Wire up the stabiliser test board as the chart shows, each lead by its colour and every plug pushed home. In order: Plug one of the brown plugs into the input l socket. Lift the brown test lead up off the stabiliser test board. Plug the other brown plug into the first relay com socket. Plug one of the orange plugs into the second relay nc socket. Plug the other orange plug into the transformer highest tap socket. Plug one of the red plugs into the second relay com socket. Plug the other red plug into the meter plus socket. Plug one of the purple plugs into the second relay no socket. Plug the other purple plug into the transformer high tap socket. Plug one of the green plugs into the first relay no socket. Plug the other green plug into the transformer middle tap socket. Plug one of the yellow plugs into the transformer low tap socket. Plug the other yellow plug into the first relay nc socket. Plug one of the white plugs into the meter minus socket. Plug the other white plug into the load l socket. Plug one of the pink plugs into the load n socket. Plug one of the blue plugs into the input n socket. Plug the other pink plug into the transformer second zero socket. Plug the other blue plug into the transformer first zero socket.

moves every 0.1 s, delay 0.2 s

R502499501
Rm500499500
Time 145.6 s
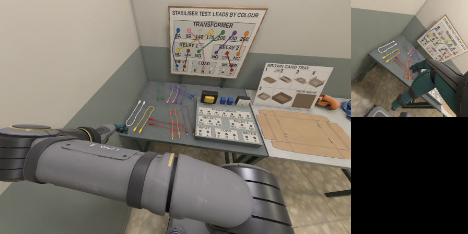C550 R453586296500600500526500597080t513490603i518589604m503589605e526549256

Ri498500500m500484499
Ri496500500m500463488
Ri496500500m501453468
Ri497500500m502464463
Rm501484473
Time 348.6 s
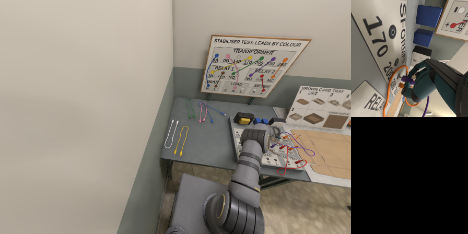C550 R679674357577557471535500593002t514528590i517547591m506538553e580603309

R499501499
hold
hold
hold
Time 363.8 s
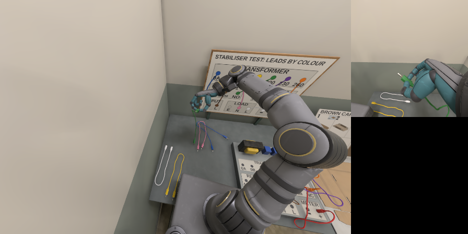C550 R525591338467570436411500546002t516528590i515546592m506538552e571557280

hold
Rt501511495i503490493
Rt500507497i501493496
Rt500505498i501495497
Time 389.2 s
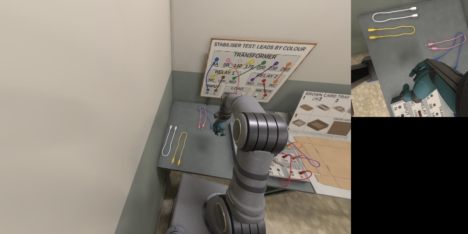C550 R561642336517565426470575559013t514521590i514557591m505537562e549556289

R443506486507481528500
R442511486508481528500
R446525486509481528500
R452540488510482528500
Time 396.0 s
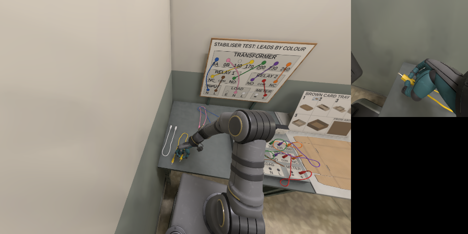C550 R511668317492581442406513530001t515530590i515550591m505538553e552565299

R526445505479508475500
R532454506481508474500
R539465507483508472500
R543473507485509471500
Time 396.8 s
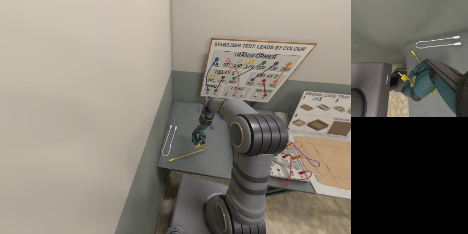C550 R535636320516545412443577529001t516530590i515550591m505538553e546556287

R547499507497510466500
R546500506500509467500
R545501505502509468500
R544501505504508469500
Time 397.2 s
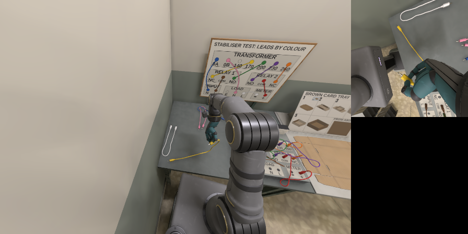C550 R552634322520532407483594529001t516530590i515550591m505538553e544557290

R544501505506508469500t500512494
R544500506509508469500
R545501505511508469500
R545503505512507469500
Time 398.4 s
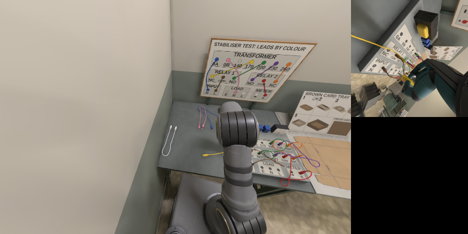C550 R599643327532547418579535550001t515530590i515550591m505538553e540561294

R516551501517499485500
R512547500510499491500
R508538500
R505528500502499499500
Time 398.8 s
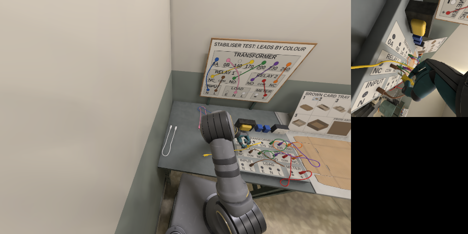C550 R607661328543556430584503554001t515530590i515550591m505538553e533572303

R503516500
hold
R501502500
hold
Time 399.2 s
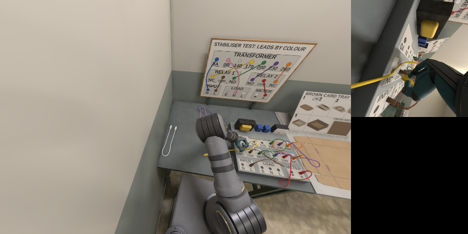C550 R609670328545557431584500555001t515530590i515550591m505538553e531581308

hold
hold
hold
hold
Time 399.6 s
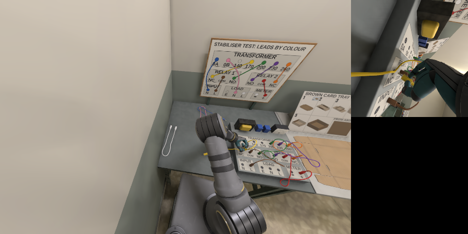C550 R609670328545557431584500555001t515530590i515550591m505538553e531581308

hold
hold
hold
hold
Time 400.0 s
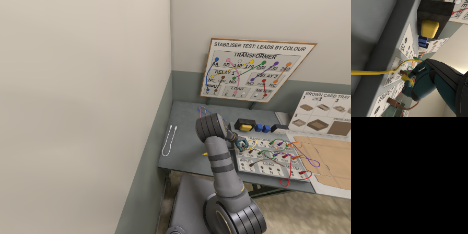C550 R609670328545557431584500555001t515530590i515550591m505538553e531581308

hold
R500500495
R499501492
R499504492
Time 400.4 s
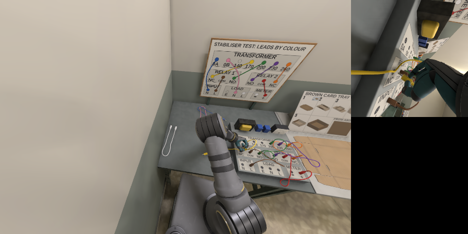C550 R609670328545557431584500555001t515530590i515550591m505538553e531581308

R500506497
R501505506
R501503514
R501501519
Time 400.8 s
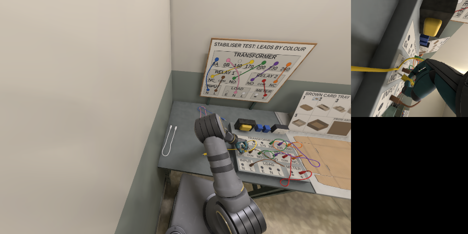C550 R608672326545557431584500555001t515530590i515550591m505538553e530581308

R501500518
R500500506
R500500493
R500499486
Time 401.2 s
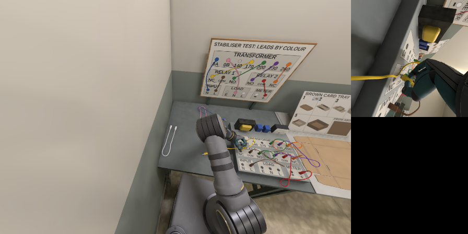C550 R608672332545557431584500555001t515530590i515550591m505538553e532584310

R500499487
R500501492
R501502496
R502502499t502511495i503487492
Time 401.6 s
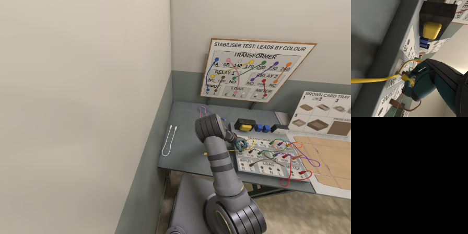C550 R608672328545557432584500555001t515530590i515550591m505538553e531583309

R502502499
R501503500
R500503501
R499502503t501513493
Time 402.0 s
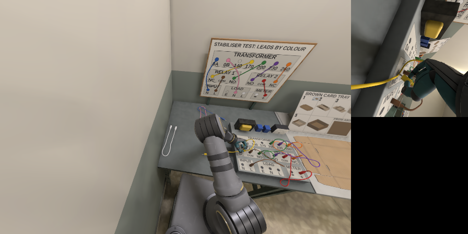C550 R608673328545557432584500555001t515530591i515549591m505538553e531583309

R497501505
R495501507
R495501508
R496501506
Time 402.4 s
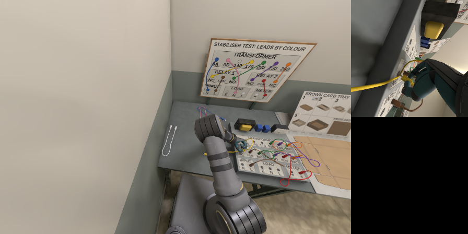C550 R608673329545557431584500555001t515530591i515549591m505538553e531584310

hold
hold
hold
R499494501
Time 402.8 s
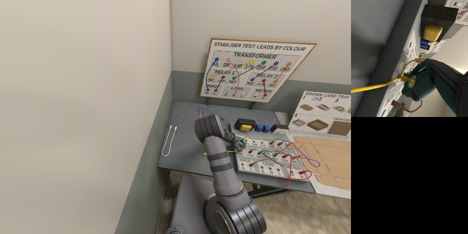C550 R607674330545557431584500555001t514529591i515549591m505538553e531584310

R500487500
R500479500500497501500
R502475499500494500500
R503474499500486500500
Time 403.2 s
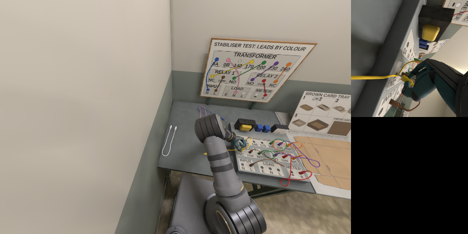C550 R607671330545557432583500555001t515529591i515549591m505538553e531583309

R503475499500478500500
R502481500500471500500
R502488500500468500500
R502495499500472500500
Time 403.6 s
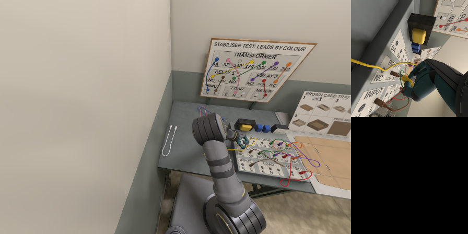C550 R608662330558558442571500571001t515529591i515549591m505538553e527575303

R501498498500478500500e458527491
R502500496499484500500
R502501496499485500500
R503504499500483500500
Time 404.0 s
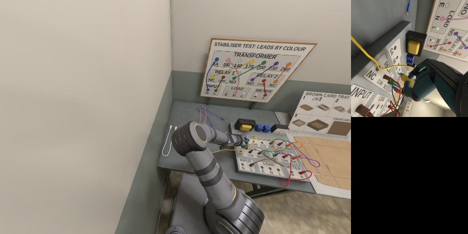C550 R609659331574557465543500590001t515530591i515549591m505538553e513579297

R503509501500477500500
R502514502500476501500
R500519502501481501500
R500520501501489501500i502489493e516510515
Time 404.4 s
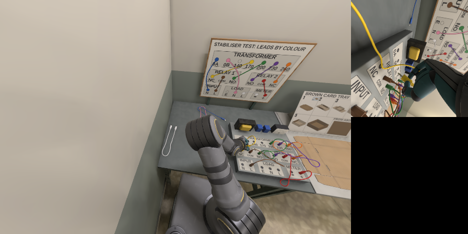C550 R610661330581556481522501598001t515530591i515549591m505538553e522571297

R500520501e506516515
R500516500e502514512
R500510500e501509507
Rt504514492e500503503
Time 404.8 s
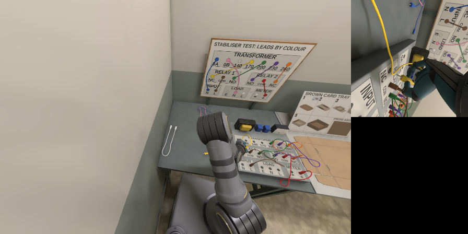C550 R610668331582557493509500600001t514530591i521548591m505538553e530572302

hold
hold
R502486502e508483489
R505472505e511470479
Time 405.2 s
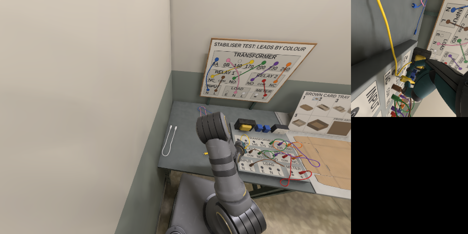C550 R610670331582557493509500600000t514530591i522548590m505538553e530574304

R515461512500504500500t505514491i496489493
R527458520500509500500
R545462526500515500500
R560469525500519500500e502518517
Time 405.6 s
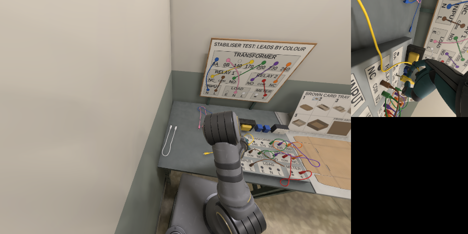C550 R613660334581557491511500599001t514530591i519548591m505538553e533566298

R571479521500522500500t504513492i500489493e503539534
R573489518500522500500e504559544
R565508514500520500500
R551527511500517499500t503514492i495488492
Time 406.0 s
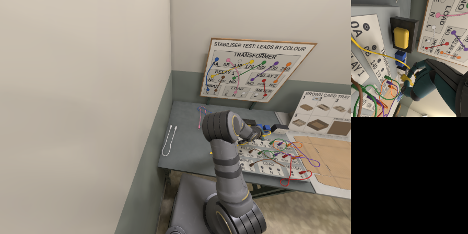C550 R634650342576558471535500594001t516529591i521548591m505538553e535570302

R530542506500512499500
R513547503500507499500
R503542500t504514492i499489493
R501533499
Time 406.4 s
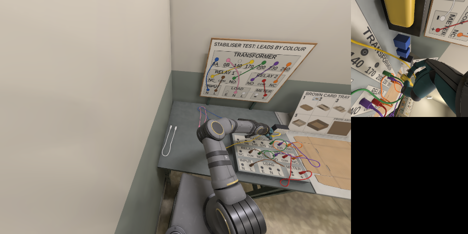C550 R651659345569557456553501585001t516529591i518549591m505538553e537600316

R501520499i501490494
Ri502491495
Rt499515491i502489494
hold
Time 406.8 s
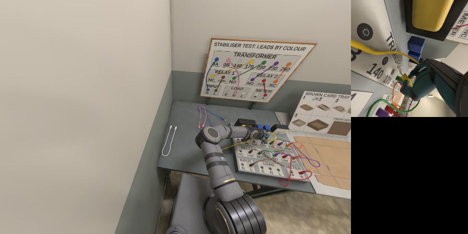C550 R651670345569557455554500584001t518529591i516549591m505538553e537614317

hold
hold
hold
hold
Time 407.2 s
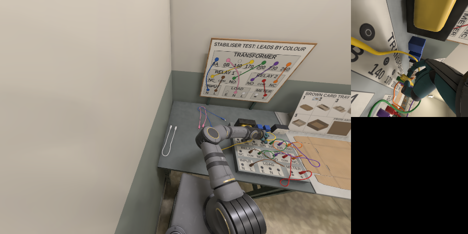C550 R651670345569557455554500584001t515530591i520549591m505538553e537614317

hold
hold
hold
hold
